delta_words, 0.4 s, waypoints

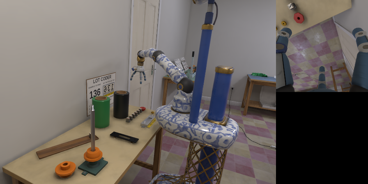R 32 384 1741, -2 100 3, -20 -4 98, 142, tips 0 -82 147, 71 41 146, -71 41 146. Base. Camera 651, 2 28 96, 100 -6 0

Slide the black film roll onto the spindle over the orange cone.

R right 0 tipaway 0i500500500m500500500 B498519500
